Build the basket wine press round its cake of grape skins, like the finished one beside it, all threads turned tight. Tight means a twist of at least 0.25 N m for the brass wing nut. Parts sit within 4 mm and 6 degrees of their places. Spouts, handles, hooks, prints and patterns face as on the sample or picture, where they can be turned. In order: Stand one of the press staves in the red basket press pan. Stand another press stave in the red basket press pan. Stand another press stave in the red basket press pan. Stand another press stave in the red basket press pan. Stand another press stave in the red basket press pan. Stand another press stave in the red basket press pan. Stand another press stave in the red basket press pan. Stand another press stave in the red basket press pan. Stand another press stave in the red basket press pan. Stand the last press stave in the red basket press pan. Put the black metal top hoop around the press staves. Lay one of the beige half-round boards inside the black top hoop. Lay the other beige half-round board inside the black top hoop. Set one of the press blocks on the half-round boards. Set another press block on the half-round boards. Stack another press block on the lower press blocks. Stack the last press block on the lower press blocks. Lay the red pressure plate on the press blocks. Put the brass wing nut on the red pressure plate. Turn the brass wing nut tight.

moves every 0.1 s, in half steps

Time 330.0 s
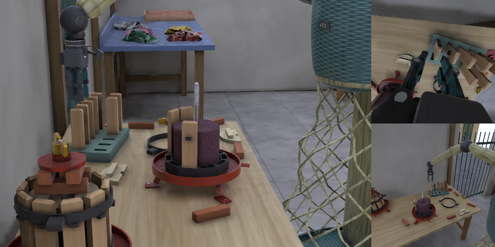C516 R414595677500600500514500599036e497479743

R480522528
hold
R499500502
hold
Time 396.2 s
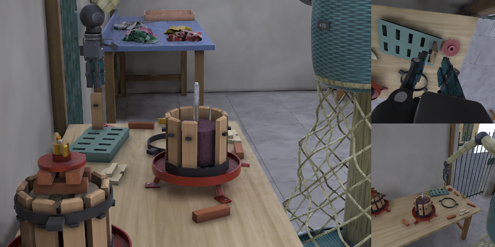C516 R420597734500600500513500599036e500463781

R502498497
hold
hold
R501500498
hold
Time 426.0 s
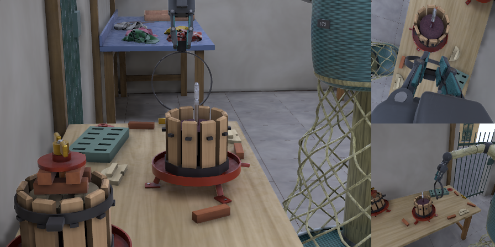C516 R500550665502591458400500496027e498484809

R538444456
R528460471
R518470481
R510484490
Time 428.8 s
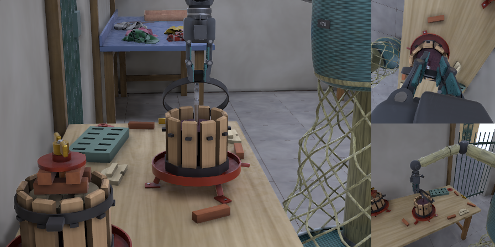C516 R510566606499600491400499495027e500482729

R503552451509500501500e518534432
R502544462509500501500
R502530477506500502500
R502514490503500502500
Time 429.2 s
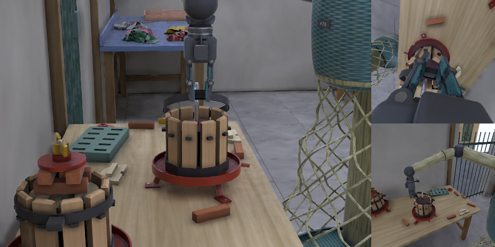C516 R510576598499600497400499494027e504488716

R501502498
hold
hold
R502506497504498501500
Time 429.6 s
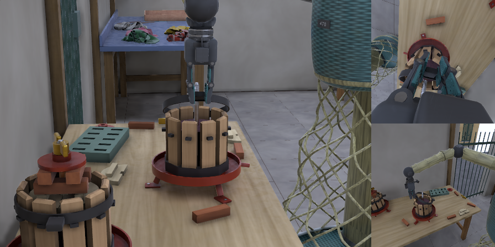C516 R511577598499600498400499494027e504488715

R503514492507496500500
R505520486510498502500
R502524484513500502500
R502528484516500502500e523526450
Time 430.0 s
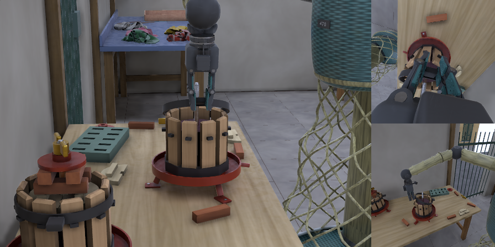C516 R511581595498600506400499493027e508490708

R502530484518500503500
R503528485516500502500
R502526487513500502500
R501522491510500502500
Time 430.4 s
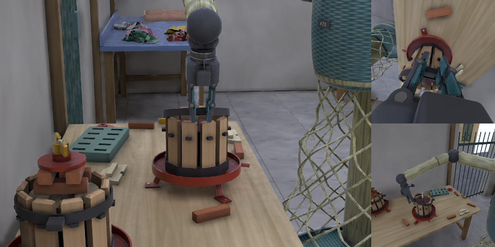C516 R511588592498598519400499493027e513496697

R500518493510500502500
R500518493509500501500
R500518493509500501500
R502518494509500501500
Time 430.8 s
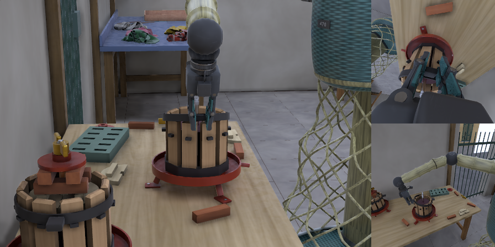C516 R511592590497596526400499493027e518500691

R502518494510500502500
R502524494513500502500e525532464
R501532496518500503500e532544459
R502540497520500502500
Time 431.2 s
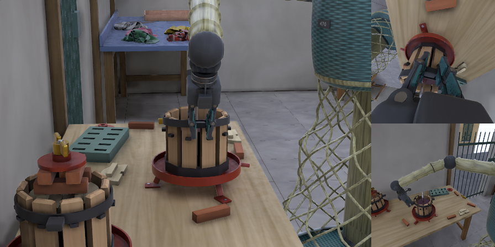C516 R511598589496593536400499492027e523507683

R501538498520500502500
R501530498516500502500
R500524500512500501500
hold
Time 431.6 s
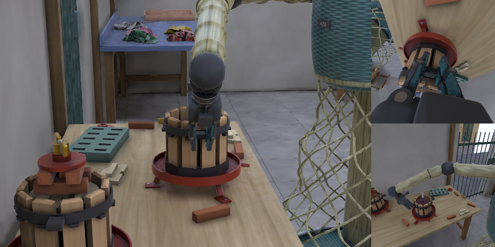C516 R511605589496588548400499492027e532515674

hold
R502500501
hold
hold
hold
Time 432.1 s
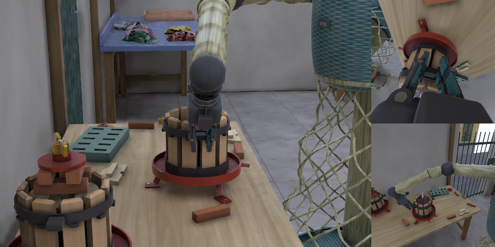C516 R511605589495587548400499492027e532516674

R500502500500500500514
hold
hold
R500498500
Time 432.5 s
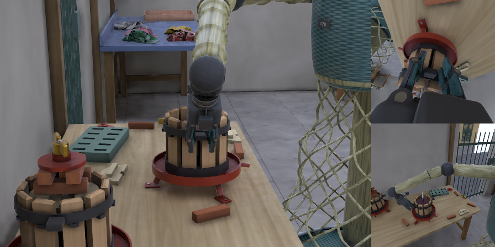C516 R511606589495587548400499492041e532516674

R500486500
R500464500
R495444504497496500500
R486432512493488500500e466442535
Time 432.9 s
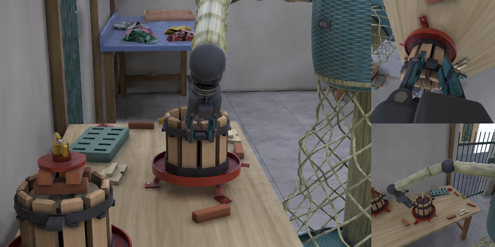C516 R511597589494588547401499490041e531510675

R470432525490482498510e452438552
R454444538488480496500e444442566
R437460551485474497522e435446586
R423474561482468495500e428454603
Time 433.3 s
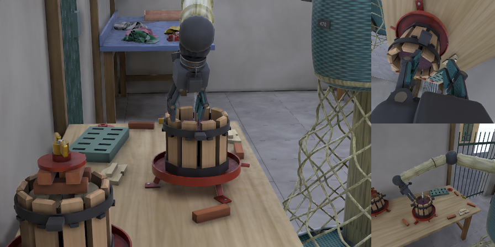C516 R499586598488593536404498472064e518497690

R413488571480462491514e424468618
R407498577476458488500e422486631
R406506578474454484516e428496638
R407508577475452483500e436514636
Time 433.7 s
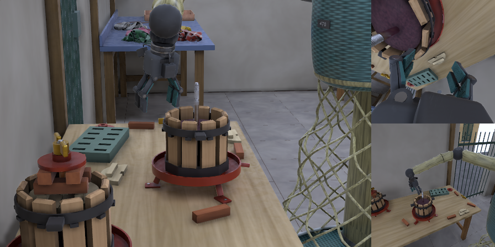C516 R479586615489598515418500442091e502493717

R412512573478452482515e449526625
R416518571479454481500e457540609
R422524565482458480503e468550595
R430536561485460480500e477556572
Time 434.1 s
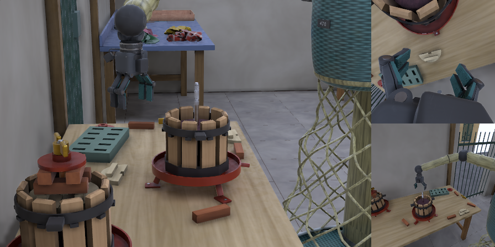C516 R462590629501600499442500419103e493501741

R439550552487462481500e484562550
R447562544490464483500e491568530
R457576536493466483500
R469588527494466481500
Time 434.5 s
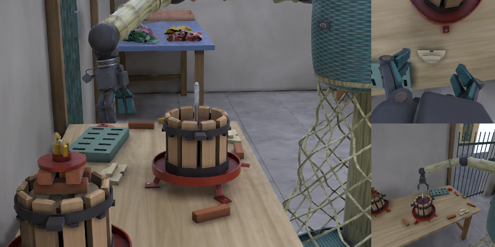C516 R451605639517598494466500406103e491516748

R480596518493468483500e508580479
R490604510494472484500e514586466
R497594505498478489500e518572461
R502572501500484493500
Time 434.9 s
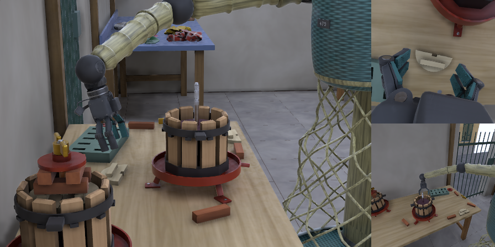C516 R448626640530595495485500401103e494533741

R501540498500490497500
R503514500
R502502501
hold
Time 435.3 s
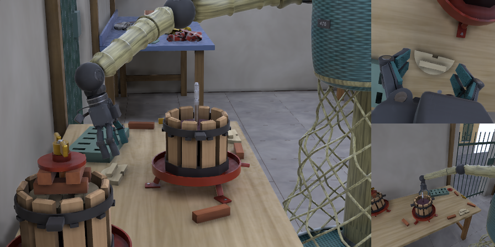C516 R449629641530595496488500401103e495536738

hold
R504516491500498500500
R507534483
R508548486500498500500
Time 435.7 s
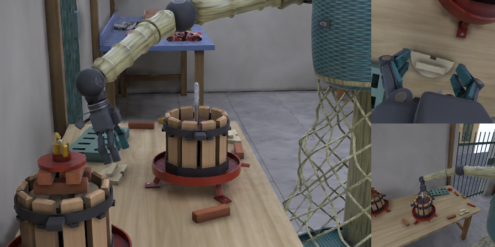C516 R450634638531595496489500401103e496539735

R502548494
R499542502
R502532501e507526490
R501516498
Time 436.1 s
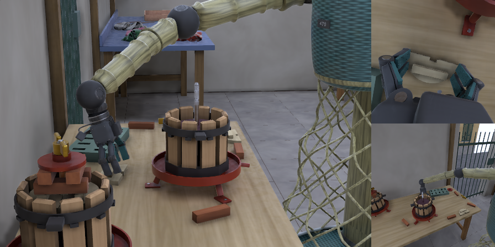C516 R450643638531595496489500401103e498544732

hold
hold
R500498503500500500460
R500500500500500500460
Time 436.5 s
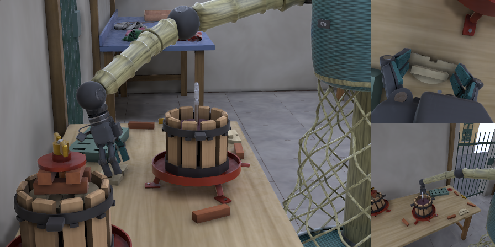C516 R450643638531595496489499401095e499545732

R500500500500500500460
R501500498500500500460
R500500500500500500490
R500500500500500500490
R502500501500500500490
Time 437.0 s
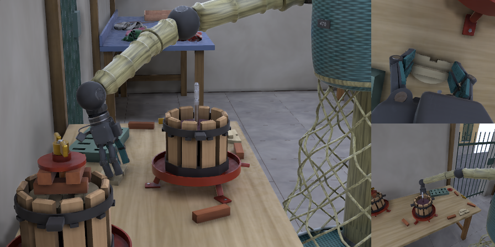C516 R450643638531595496489499401087e499545732

hold
hold
hold
hold
R501478498
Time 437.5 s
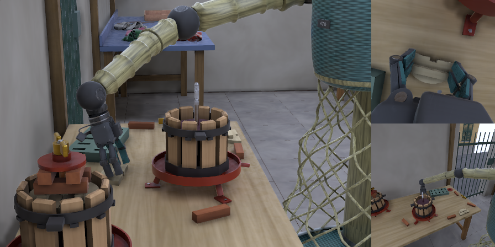C516 R450642638531595496489499401087e498545732

R501454498
R498420499500498500500
R500398500500496500500e482444526
R503382500501496498500e484438530
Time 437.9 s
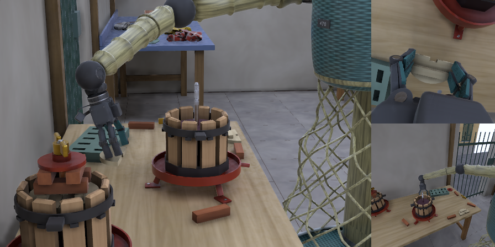C516 R450624638530595497491499400087e495535737

R510380497501494498500e486436524
R516386494501494498500e489434522
R527394490501494498500e491442516
R540402484501492498500
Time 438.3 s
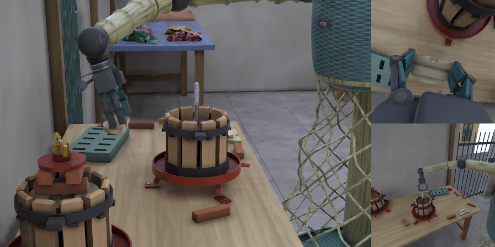C516 R454601637530595499495500400087e492522742

R553412481500492500500
R568422477498494499500
R582436474500494497500e499464509
R591450468501492498500e502474501
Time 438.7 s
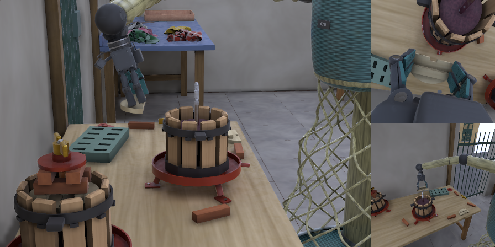C516 R470585632530595500501500400087e491511745

R597462466501492498500e503476492
R607468463500494500500e502480490
R611474463498494499500
R599484467
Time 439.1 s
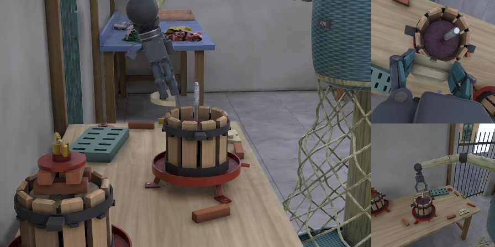C516 R492579625530595501505499400087e492506743

R578498472501498498500
R547514482501498498500
R520524492e501518496
R506520499
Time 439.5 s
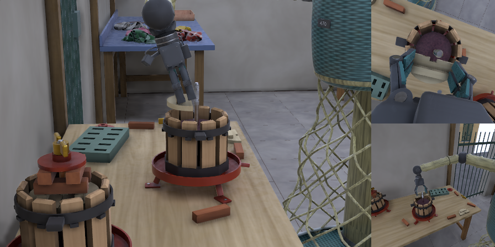C516 R501582622531595502507500400087e493506740

hold
hold
R501498498
R501500498
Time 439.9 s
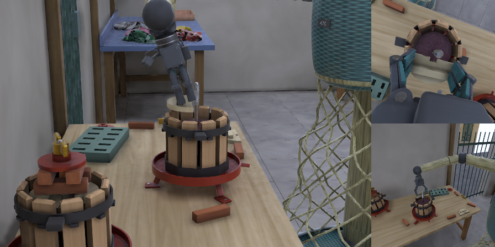C516 R501582622531595502507500400087e493507740

R512512501499500502500
R523524499
R520532499
R510538500502500501500
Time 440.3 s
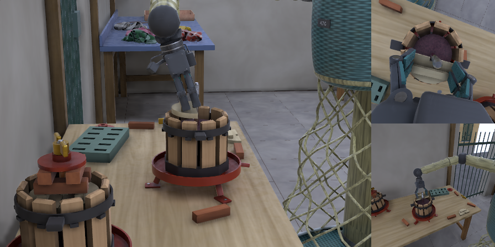C516 R504588622530595502507500400087e493508739

R503542500e501524496
R500540500e500526500
R500530500
R500520500
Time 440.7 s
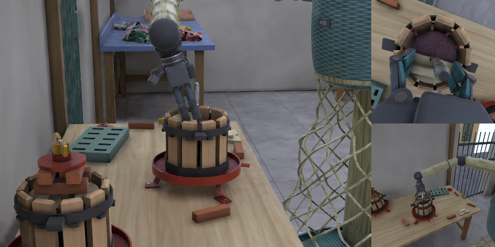C516 R504596622530595502506500400087e493513738

R500510500
R500502500
hold
hold
R500500500500500500510
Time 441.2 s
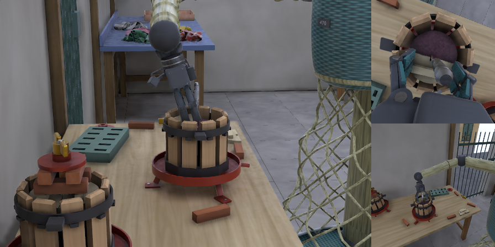C516 R504596622530595502506500400087e493514738

R500500500500500500506
hold
hold
R501488498
